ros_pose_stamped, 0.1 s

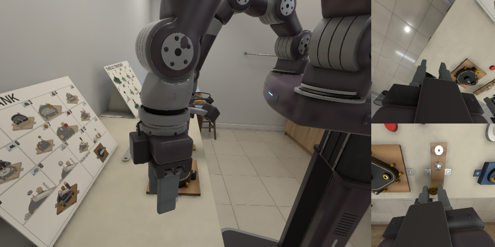R 421 25 80, 1 0 -100, 43 -90 0, 24. L 355 436 158, 0 1 -100, 64 -77 0, 34. Base. Camera 273 661 387, 20 -90 -38, -97 -24 7
right_pose: {position: {x: 0.4208, y: 0.0247, z: 0.0802}, orientation: {x: 0.975, y: 0.222, z: 0.004, w: 0.000}}
right_gripper: {position: 0.0238}
left_pose: {position: {x: 0.3545, y: 0.4357, z: 0.1575}, orientation: {x: -0.940, y: -0.340, z: -0.003, w: 0.003}}
left_gripper: {position: 0.0345}
base: {forward: 0.0000, left: 0.0000, turn_left: 0.000}

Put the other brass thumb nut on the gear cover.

right_pose: {position: {x: 0.4071, y: 0.0543, z: 0.1005}, orientation: {x: 0.920, y: 0.392, z: -0.001, w: 0.001}}
right_gripper: {position: 0.0000}
left_pose: {position: {x: 0.3543, y: 0.4360, z: 0.1575}, orientation: {x: -0.940, y: -0.340, z: -0.004, w: 0.003}}
base: {forward: 0.0002, left: -0.0002, turn_left: 0.000}
